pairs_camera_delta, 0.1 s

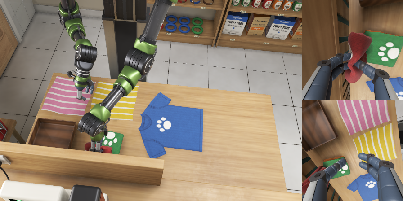R -318 -29 1359, -3 55 83, 40 -76 52, 29, tips 0 -24 146, 12 22 147, -12 22 147. L -238 218 1257, -9 76 65, 17 -63 76, 1, tips 0 9 143, 12 -11 145, -12 -8 144. Base. Camera 1356, 4 -56 -83

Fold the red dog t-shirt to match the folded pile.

R: position x=+0 y=+0 z=+0 rotation rx=-0.1 ry=+0.0 rz=+0.0 grip=-1 thumb thumb_x=+0 thumb_y=+0 thumb_z=+0 index index_x=+0 index_y=+0 index_z=+0 middle middle_x=+0 middle_y=+0 middle_z=+0 | L: position x=+3 y=-9 z=+15 rotation rx=-3.8 ry=-0.7 rz=+0.3 grip=-1 thumb thumb_x=+0 thumb_y=-9 thumb_z=-4 index index_x=+0 index_y=+10 index_z=-4 middle middle_x=+0 middle_y=+7 middle_z=-3 | base forward=+0 left=+0 turn_left=+0.0
